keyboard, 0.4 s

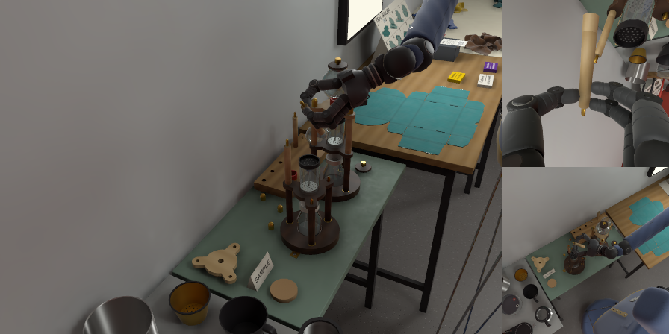R 101 593 1116, -89 45 -3, 18 29 -94, 13, tips 0 -20 159, 15 17 160, -15 16 160. Base. Camera 946, -4 56 83, 100 7 0

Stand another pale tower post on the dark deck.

> d33 f16 s6 k8 e3 j11 x13
